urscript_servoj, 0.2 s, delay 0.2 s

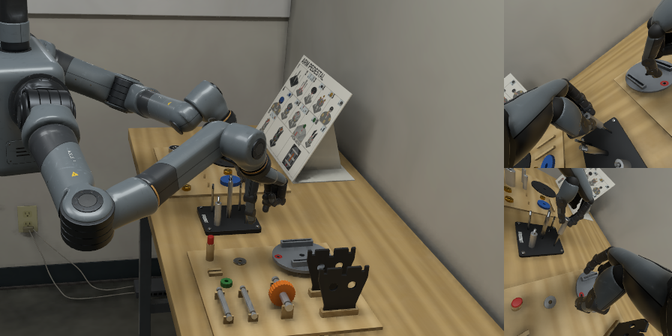R joints -6 69 9 125 74 -67 0, 498 -354 994, -1 0 -100, 89 47 -1, 32, tips 17 13 123, 26 79 125, 6 44 75, -13 40 67. L joints 66 11 -65 92 28 -86 73, 552 -181 1000, 3 -5 -100, -98 22 -4, 6, tips 16 -33 123, 24 -55 125, 6 -56 124, -14 -43 57. Torso joints 673. Base. Camera -206 -1661 1723, 42 82 -39, 90 -43 6
servoj([-0.1044, 1.2031, 0.1571, 2.1731, 1.2948, -1.1730, 0.0081]) # right
rq_move(171) # right
set_thumb([0.017, 0.013, 0.123]) # right
set_index([0.026, 0.079, 0.125]) # right
set_middle([0.006, 0.044, 0.075]) # right
set_ring([-0.013, 0.040, 0.067]) # right
servoj([1.1467, 0.1908, -1.1267, 1.6042, 0.4892, -1.4937, 1.2791]) # left
rq_move(240) # left
set_thumb([0.016, -0.033, 0.123]) # left
set_index([0.024, -0.055, 0.125]) # left
set_middle([0.006, -0.056, 0.124]) # left
set_ring([-0.014, -0.043, 0.057]) # left
set_torso([0.673])
set_base([0.000, 0.000, 0.0000])

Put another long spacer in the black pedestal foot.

set_thumb([0.017, 0.013, 0.124]) # right
set_index([0.027, 0.079, 0.125]) # right
servoj([1.1213, 0.1899, -1.1500, 1.5963, 0.4640, -1.4693, 1.2886]) # left
rq_move(255) # left
set_thumb([0.019, -0.049, 0.118]) # left
set_index([0.023, -0.046, 0.122]) # left
set_middle([0.006, -0.051, 0.121]) # left
set_ring([-0.013, -0.042, 0.057]) # left
set_base([0.000, 0.000, 0.0002])
